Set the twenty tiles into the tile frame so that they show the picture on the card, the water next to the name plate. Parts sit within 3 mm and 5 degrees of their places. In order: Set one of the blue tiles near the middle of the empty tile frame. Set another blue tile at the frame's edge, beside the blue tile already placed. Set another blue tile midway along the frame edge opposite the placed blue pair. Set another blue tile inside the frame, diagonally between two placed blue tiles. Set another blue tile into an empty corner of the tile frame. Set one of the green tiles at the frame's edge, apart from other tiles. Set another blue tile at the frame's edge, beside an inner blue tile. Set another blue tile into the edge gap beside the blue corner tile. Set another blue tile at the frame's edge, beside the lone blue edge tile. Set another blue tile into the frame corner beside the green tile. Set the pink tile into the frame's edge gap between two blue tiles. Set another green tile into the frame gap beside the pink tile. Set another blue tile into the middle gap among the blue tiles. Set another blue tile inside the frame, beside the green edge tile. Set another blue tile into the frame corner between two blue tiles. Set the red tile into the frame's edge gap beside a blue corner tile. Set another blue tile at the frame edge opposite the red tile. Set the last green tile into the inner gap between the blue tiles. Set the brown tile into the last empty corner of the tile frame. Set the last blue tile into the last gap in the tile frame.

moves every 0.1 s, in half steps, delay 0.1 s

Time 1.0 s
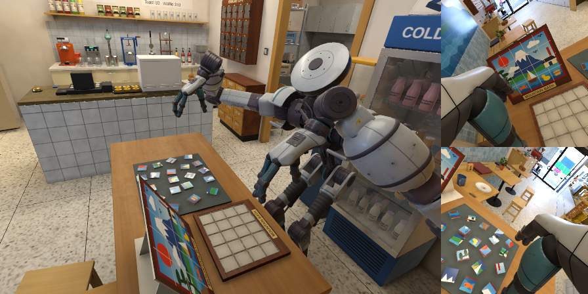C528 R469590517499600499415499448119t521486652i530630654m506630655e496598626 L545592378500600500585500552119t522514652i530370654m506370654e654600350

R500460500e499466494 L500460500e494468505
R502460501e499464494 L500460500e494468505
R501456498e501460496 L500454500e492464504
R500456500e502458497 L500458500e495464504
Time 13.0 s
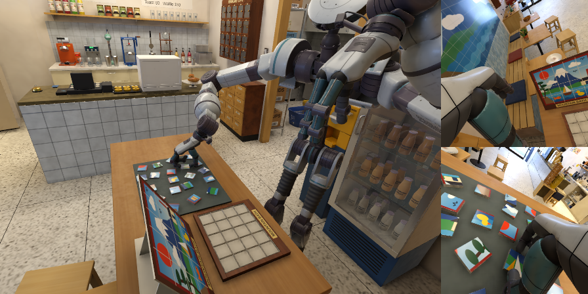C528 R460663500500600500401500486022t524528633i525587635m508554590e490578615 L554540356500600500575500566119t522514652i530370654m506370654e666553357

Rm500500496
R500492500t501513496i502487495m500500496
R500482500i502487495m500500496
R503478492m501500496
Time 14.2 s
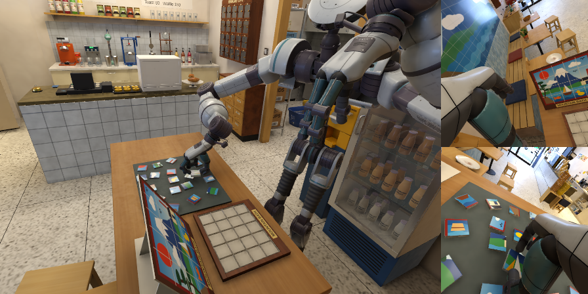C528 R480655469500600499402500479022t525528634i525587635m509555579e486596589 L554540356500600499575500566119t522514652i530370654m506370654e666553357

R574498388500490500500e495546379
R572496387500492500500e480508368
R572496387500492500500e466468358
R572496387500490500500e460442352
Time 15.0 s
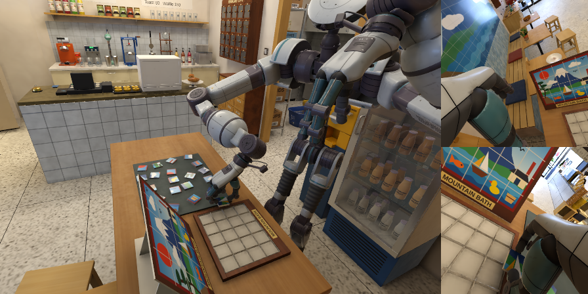C528 R513655417499600500406499465023t525528634i525587635m509555579e479584527 L554540356500600499575500566119t522514652i530370654m506370654e666553357

R569508399500492497500e529474376
R557510413498492499500e532488403
R544514431498494499500
R528514456
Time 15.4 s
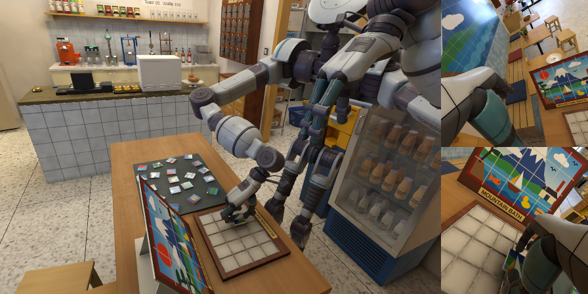C528 R524657401500600500408500461022t525528634i525587635m509555579e486581505 L555540356500600500575500566119t522514652i530370654m506370654e665553357

R516508477498498499500
R507504490
hold
hold
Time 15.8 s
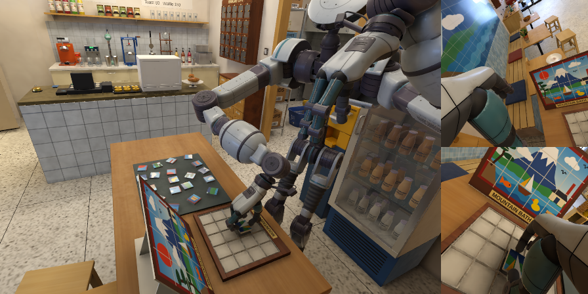C528 R526659398500600500408500460022t525528634i525587635m509555579e488582502 L554540356500600499575500566119t522514652i530370654m506370654e666553357

hold
R498506499
R496512499
R497514500500498500500
R498510499
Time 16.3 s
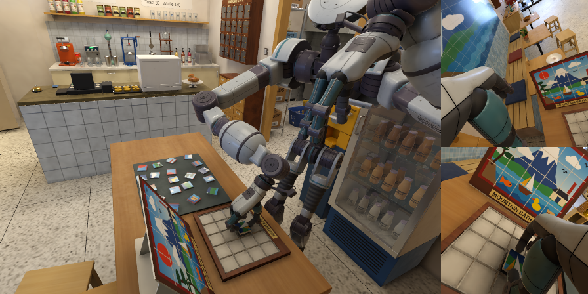C528 R526661398500600500409500459022t525528634i525587635m509555579e488583503 L554540356500600500575500566119t522514652i530370654m506370654e666553357

R500508500
R500506500
R500506500
R500504500t500510497i501490497m500501500
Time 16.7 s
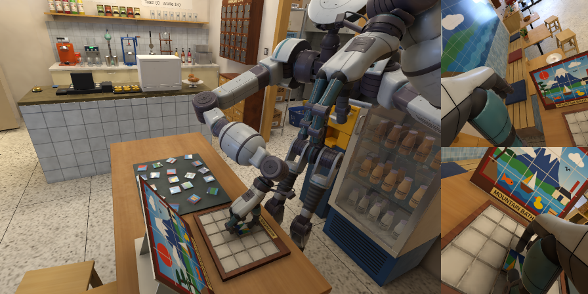C528 R526662398500600500409500459023t525528634i525587635m509555579e488584503 L554540356500600499575500566119t522514652i530370654m506370654e666553357

R500506500t500504499i500497499
Rt500499500i500501500m500499500
Rm500499500
Rt500498500i500502500
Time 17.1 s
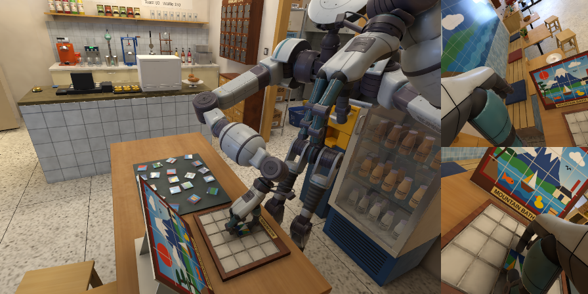C528 R526663398500600500409500459023t525528634i525587635m509555579e488584503 L554540356500600500575500566119t522514652i530370654m506370654e666553357

hold
Rt500497500i500504500m500500503
Rm500500507
Rm500498509
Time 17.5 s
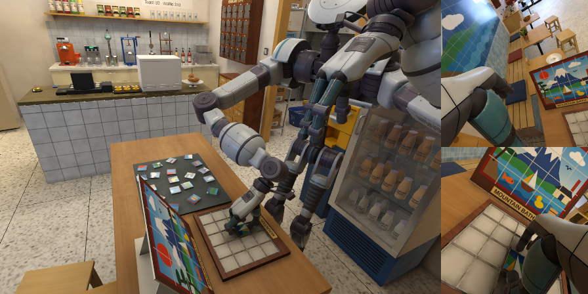C528 R526663398500600500409500459028t524524634i525591635m509554582e488584503 L554540356500600499575500566119t522514652i530370654m506370654e666553357

Ri499501500m500499509
R500490500m500501507
R499480502
R491478509500502500500m500501502
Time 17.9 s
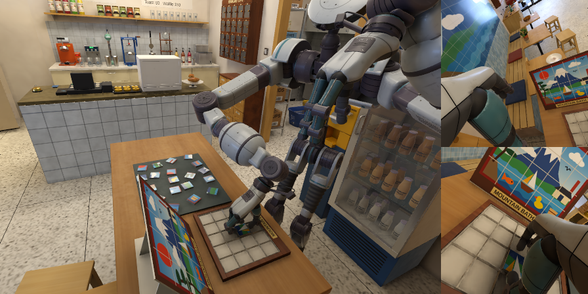C528 R525660398500600499409500459029t524524634i524592635m509555592e488583503 L554540356500600500575500566119t522514652i530370654m506370654e666553357

R482484519500506500500
R463484535500508500500
R444480551500510500500
R421482564500514500500
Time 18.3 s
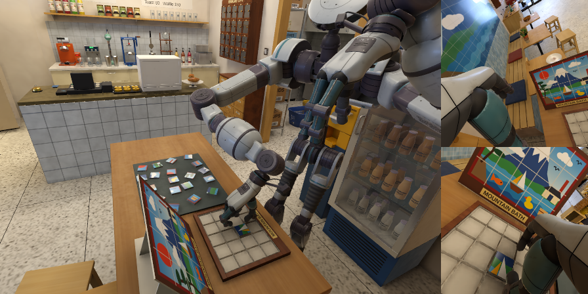C528 R518657405500600499407499464029t524524634i524592635m509554593e483580510 L555540356500600500575500566119t522514652i530370654m506370654e666553357

R403490571500518500500e464486582
R389494566503520500500e468488583
R385498556503520500500
R380498542500520500500
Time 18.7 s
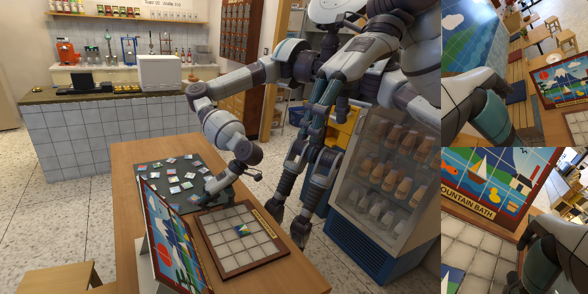C528 R495655419500600500403500478029t524524634i524592635m509554593e476577527 L554540356500600499575500566119t522514652i530370654m506370654e666553357

R378502531500518500500
R378504519502518501500
R385508510500518500500
R406514502499514502500
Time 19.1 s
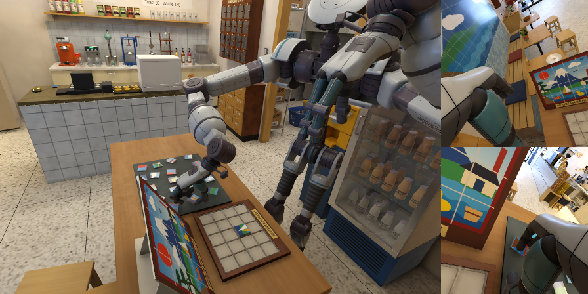C528 R467656424501600500400501493029t524524634i524592635m509554593e473574535 L554540356500600499575500566119t522514652i530370654m506370654e666553357

R431516498499510502500
R459514496
R478508497500504503500
R491504499
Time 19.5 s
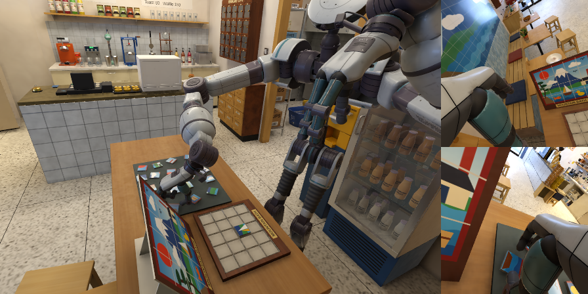C528 R459658423500600500400500497029t524524634i524592635m509554593e473574535 L554540356500600499575500566119t522514652i530370654m506370654e666553357

hold
hold
hold
R499510502
R499518504500498500500
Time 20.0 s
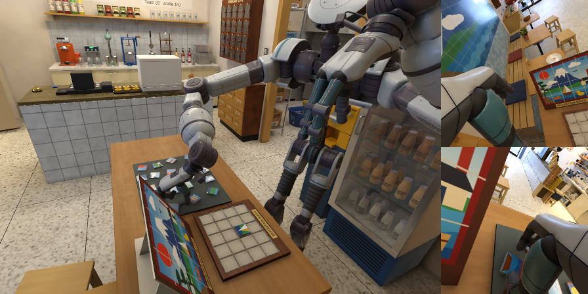C528 R458659423499600500400499497029t524524634i524592635m509554593e473575535 L554540356500600499575500566119t522514652i530370654m506370654e666553357

R500520503
R500512500t499501500i500498500
R500508500t500504500i501495500
R500508500
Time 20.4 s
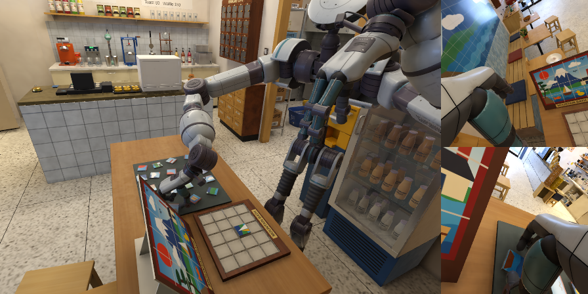C528 R458662424499600500400499496028t524524634i525591635m509554593e474576535 L554540356500600499575500566119t522514652i530370654m506370654e666553357

Rt500505499i501495500
Rt500504499i501495500
Rt500499500i500499500
Rt500503499i500495498m500500499
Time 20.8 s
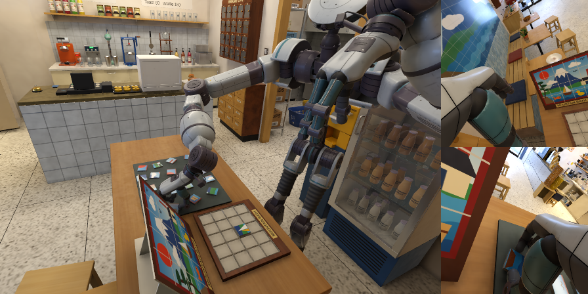C528 R458663424499600500400499496023t524528634i526587636m509554593e474576535 L554540356500600499575500566119t522514652i530370654m506370654e666553357

Rt501509497i501491496m500499496
Rt501513496i502488495
R500498500m500500496
R500486500t501514496i502486495m500500496
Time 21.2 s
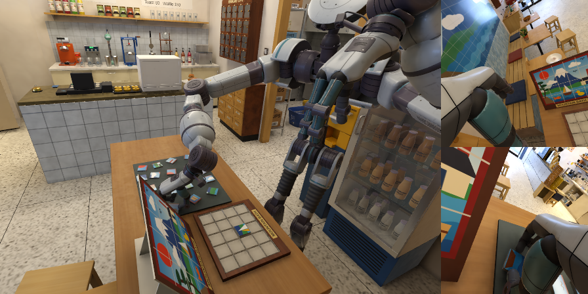C528 R458663424499600500400499496022t524528634i525586635m509554589e474576535 L554540356500600500575500566119t522514652i530370654m506370654e666553357

R500476500m500500496
R500480500t501514495m500500496
hold
Rm500500496
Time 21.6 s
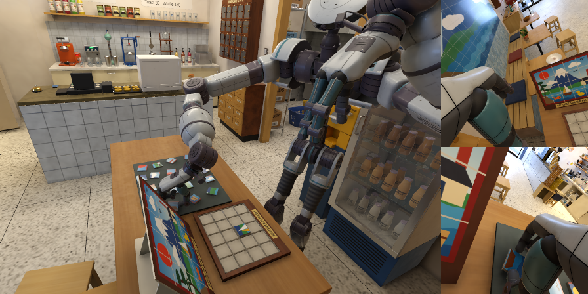C528 R458660424499600500400499496022t525528634i525586636m509554584e473575535 L554540356500600500575500566119t522514652i530370654m506370654e666553357

hold
hold
Rm500501498e494476491
Re490452483
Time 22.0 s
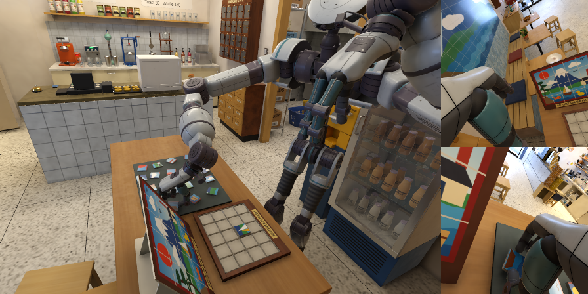C528 R458660424499600500400499496022t525528634i525586636m509554581e473573535 L554540356500600500575500566119t522514652i530370654m506370654e666553357

Re489440477
Re490442476
Re491442474
Re494440474
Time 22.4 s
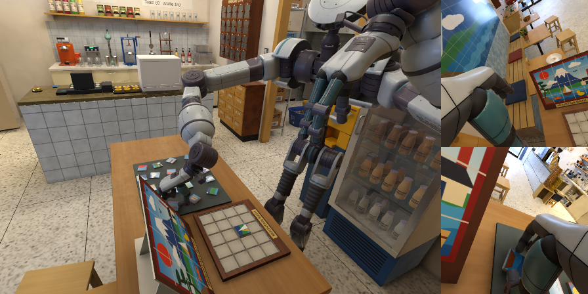C528 R459660424499600500400499496023t525528634i525586636m509555579e471561530 L554540356500600500575500566119t522514652i530370654m506370654e666553357

R497496500e496438470
Re500440468
R499500502e501442467
Re507440463
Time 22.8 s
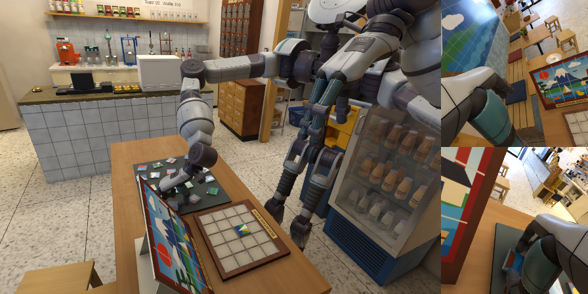C528 R458660424499600499400499496023t525528634i525586636m509555579e471548523 L554540356500600499575500566119t522514652i530370654m506370654e666553357

Re506454470
R498496499
hold
hold
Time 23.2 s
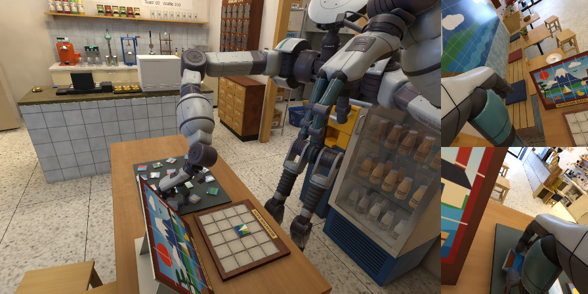C528 R458660424499600500400499496023t525528634i525586636m509555579e471542519 L555540356500600500575500566119t522514652i530370654m506370654e666553357

hold
hold
R511496498501506498500
R526488494501512498500
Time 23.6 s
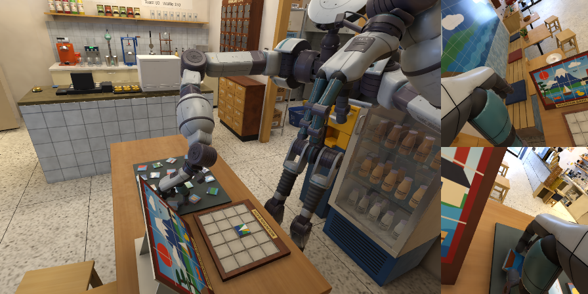C528 R458660424500600500400500497023t525528634i525586636m509555579e471542519 L554540356500600499575500566119t522514652i530370654m506370654e666553357

R547482489500520500500
R567480481502528501500
R592484474502538501500
R610490473502546501500e534518417
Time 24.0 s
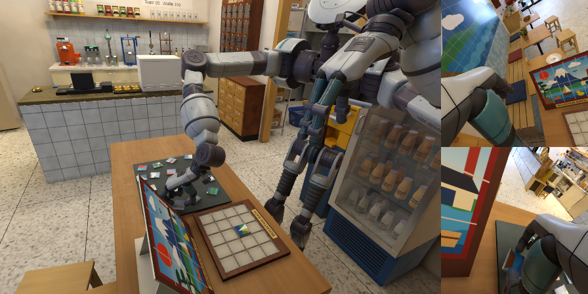C528 R470656421500600500401500514023t525528634i525586636m509555579e475543510 L554540356500600499575500566119t522514652i530370654m506370654e666553357

R618496471503550500500e542526412
R618496468503550500500
R618498468502550501500
R618502471502550501500
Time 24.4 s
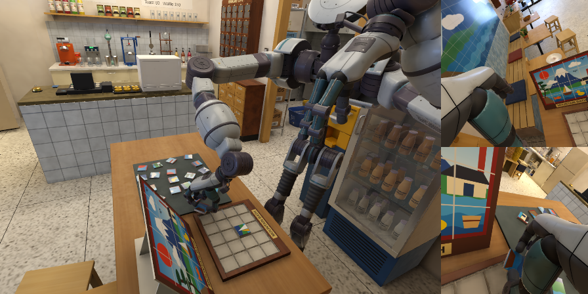C528 R494654414500600499413500549023t525528634i525586636m509555579e484549493 L554540356500600499575500566119t522514652i530370654m506370654e666553357

R618502471501550498500
R618502468501550498500
R616508472503548500500e564530427
R606512475503544500500e561514431
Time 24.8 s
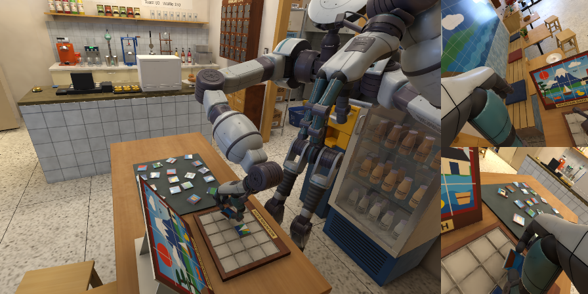C528 R519655409500600499436501577023t525528634i525586636m509555579e496558478 L554540356500600499575500566119t522514652i530370654m506370654e666553357

R587514478500536500500e551516448
R566516483500528500500
R541512490501518498500
R521506495500510497500
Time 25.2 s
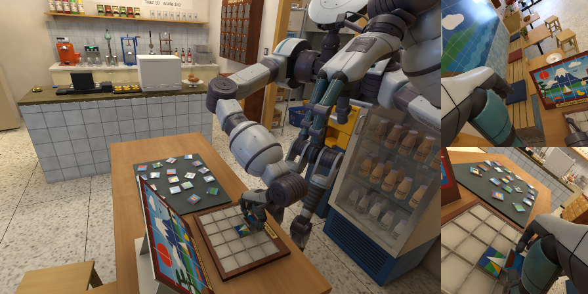C528 R537658404499600500458500591023t525528634i525586636m509555579e505562469 L555540356500600499575500566119t522514652i530370654m506370654e666553357

R506504499
R502502501
hold
hold
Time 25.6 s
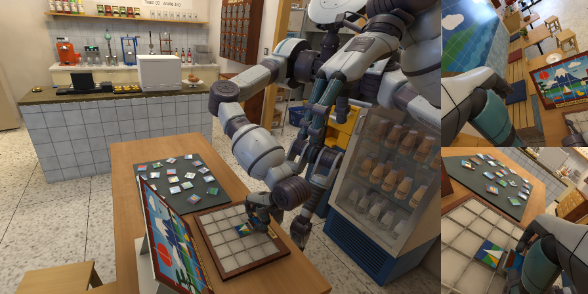C528 R538659404500600500460500592023t525528634i525586636m509555579e505563470 L554540356500600499575500566119t522514652i530370654m506370654e666553357

R495502497
R492506494500498500500
R493508495t499514495m500501499
R498508499
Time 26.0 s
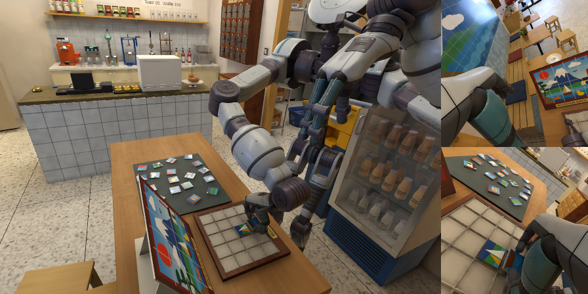C528 R537660403500600500459500591023t524528634i525586636m509555579e506563469 L554540356500600500575500566119t522514652i530370654m506370654e666553357

R500508500
R500508500
R500508500
R500506500
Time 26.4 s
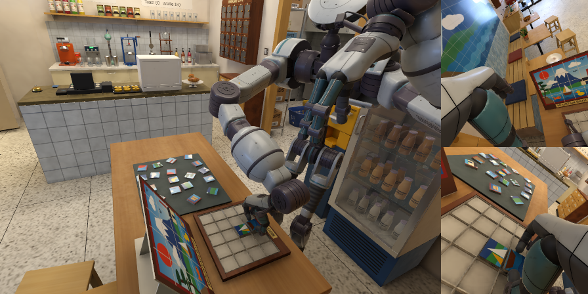C528 R537662403500600500459500591023t523528634i525586636m509556578e506564469 L554540356500600499575500566119t522514652i530370654m506370654e666553357

R500506500
R500506500t501510497i502489496
R500506500t500504499i500496499
Rt500499500i500501500
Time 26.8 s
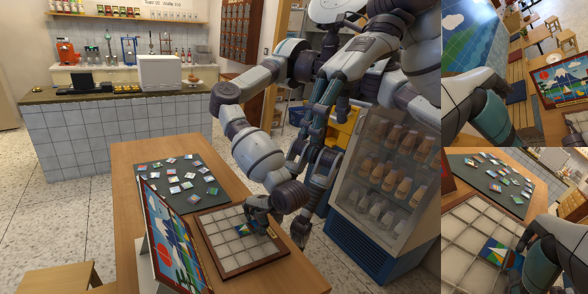C528 R537663403500600500459500591023t524528634i525586636m509556578e507565469 L555540356500600500575500566119t522514652i530370654m506370654e666553357

hold
R500502500t500499500i500502500
Rt500498500
R500500500t500496500i500504500
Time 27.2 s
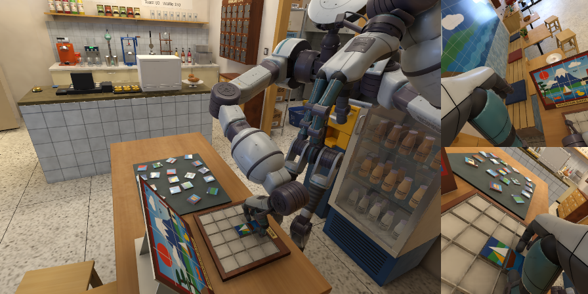C528 R537663403500600500459500591026t523526634i525588635m509556578e507565469 L554540356500600499575500566119t522514652i530370654m506370654e666553357

Ri499506500
Ri499505500m500499504
R500498500t500500499i499502500m500498508
R500490500t501501499m500498509
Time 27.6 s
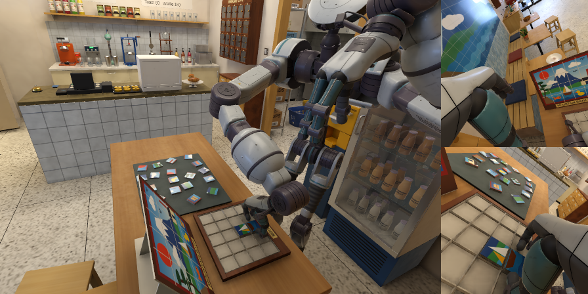C528 R537663403500600500459500591030t523523634i524593636m509555582e507565469 L554540356500600500575500566119t522514652i530370654m506370654e666553357

R499480502m500499509
R493478510m500501506
R487482522m500501504
R473484545500502500500
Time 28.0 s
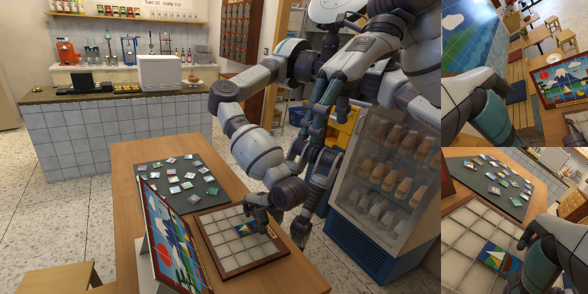C528 R535658406500600499459501591029t524524633i524593636m509554592e504562471 L555540356500600500575500566119t522514652i530370654m506370654e666553357

R459482564m500500501
R444484586501504498500m500500501
R436490601503506500500
R431496611503506500500e433456585
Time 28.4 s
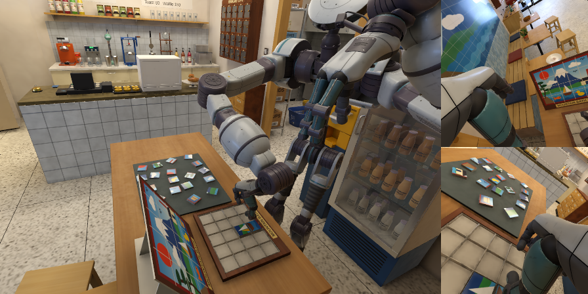C528 R523656426500600499462501593029t524524633i524593636m509554593e490558486 L554540356500600500575500566119t522514652i530370654m506370654e666553357

R431500611503506500500e438446584
R430496610e441458593
R433500612503506500500e444478603
R431498611e451480607
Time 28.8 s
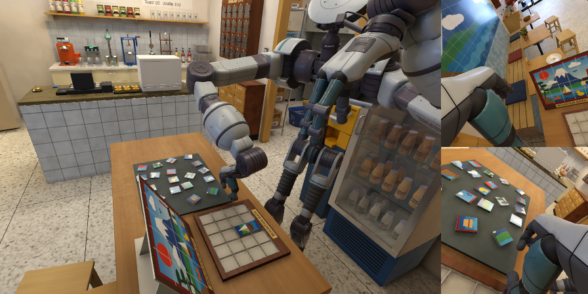C528 R511655446500600499465500594029t524524633i524593636m509554593e477550506 L555540356500600500575500566119t522514652i530370654m506370654e666554357

R431498608501506498500e457478609
R430500610501506498500
R431500611502506501500
R433496609502506501500
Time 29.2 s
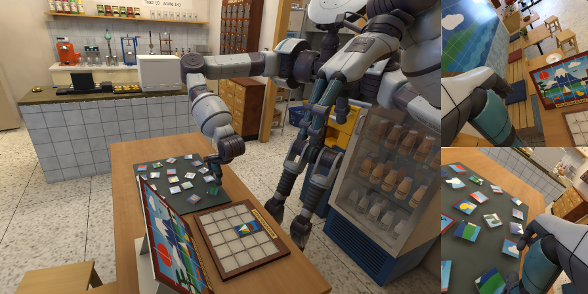C528 R495655470500600499469501595029t524524633i524593636m509554593e468546531 L554540356500600500575500566119t522514652i530370654m506370654e666554357

R434498607503506500500
R434500607
R433500609502504501500
R433500609500506500500
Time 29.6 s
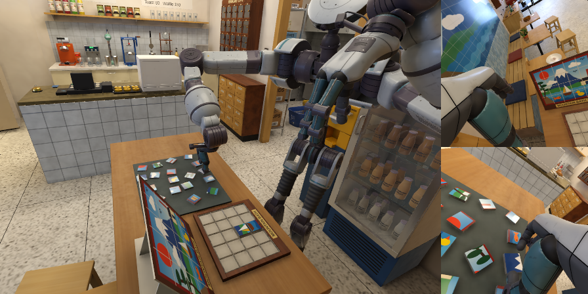C528 R479655497500600500473500596029t524524633i524593636m509554593e466543557 L554540356500600500575500566119t522514652i530370654m506370654e666554357

R434502607500506500500
R434506603502506501500
R441510598
R452514579502504501500
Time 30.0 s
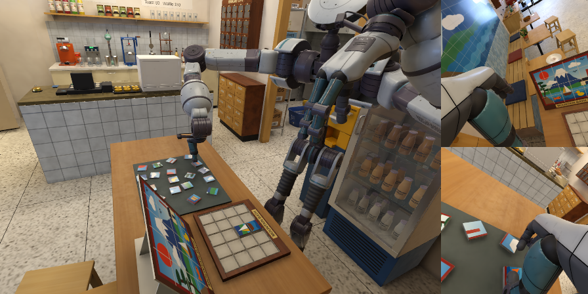C528 R466656518501600500476500597029t524524633i524593636m509554593e469542582 L554540356500600500575500566119t522514652i530370654m506370654e666554357

R463516559
R476514537
R488508521
hold
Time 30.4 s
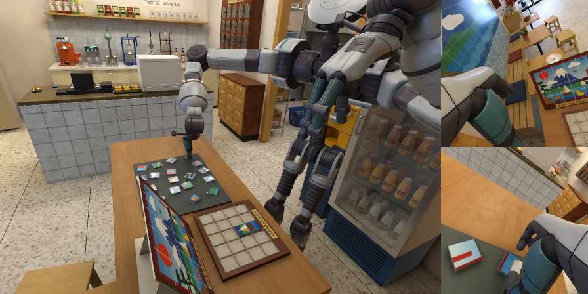C528 R461659525501600500477500597029t524524633i524593636m509554593e471542590 L554540356500600499575500566119t522514652i530370654m506370654e666553357

R499500502499502502500
hold
hold
R501504496500510500500e496498485
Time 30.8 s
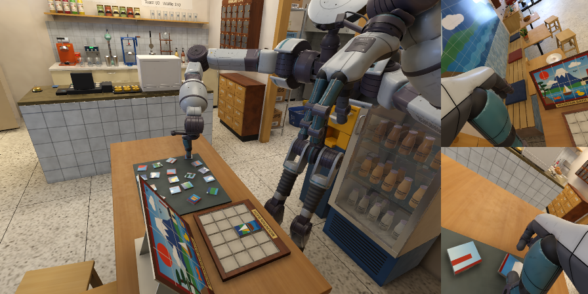C528 R461659526500600499478501598029t524524633i524593636m509554593e471542590 L554540356500600499575500566119t522514652i530370654m506370654e666553357

R502508494500520500500
R502510494500516500500
R502514497
R500512500
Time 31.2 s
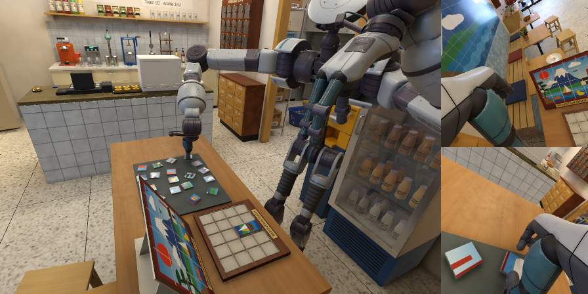C528 R462661525500600499487501599029t524524633i524593636m509554593e470543588 L554540356500600500575500566119t522514652i530370654m506370654e666553357

R499512502t500501500i500498499
R499510502t500504500i501495499
R500508500t500504500
Rt500505500i501495500
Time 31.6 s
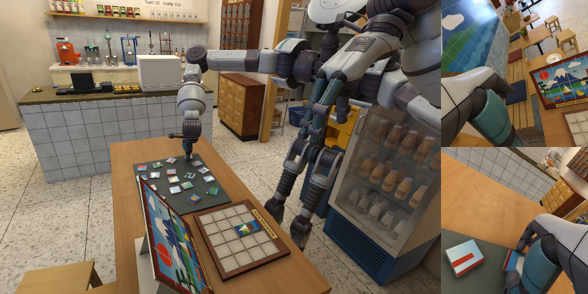C528 R461663525500600500487500599024t524527633i525588635m509554593e470544587 L554540356500600499575500566119t522514652i530370654m506370654e666553357

Rt500504500i501496500
R500500500t500498500i500496501
Rt500502499i500496499m500500499
Rt501508498i501492497m500499496
Rt501513496i502490495
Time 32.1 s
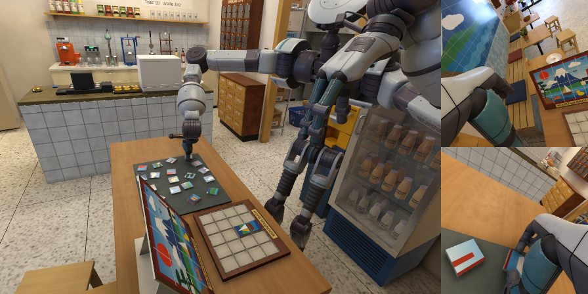C528 R461663525500600499487501599023t524527634i525586636m509554591e470544587 L554540356500600499575500566119t522514652i530370654m506370654e666553357

R500500500i502489495m500500496
R500490500t501514496i502487495m500500496
R501478498m500500496
R503476490m500500496
